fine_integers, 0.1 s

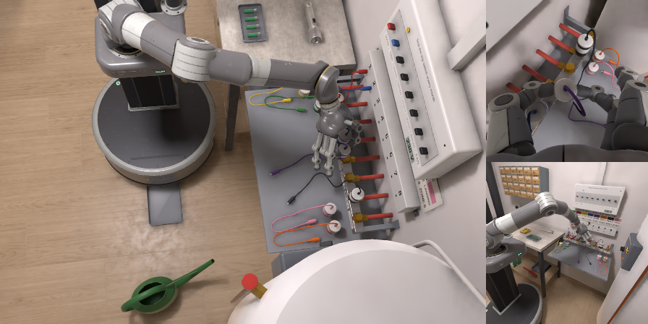R 499 661 184, 60 33 -73, 51 -86 4, 32, tips 0 -32 158, 30 95 177, 0 24 159, -30 94 176. Base. Camera 955 191 1597, -30 9 -95, 11 99 6
49917,66087,18374,-26766,-7643,-10650,3234,0,-3173,15846,3034,9458,17666,0,2390,15927,-3034,9390,17605,0,0,0

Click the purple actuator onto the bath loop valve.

50180,68194,17118,-26746,-7632,-10658,1757,0,-1026,14786,3034,9521,17624,0,-971,13969,-3034,9397,17598,-1,0,-1
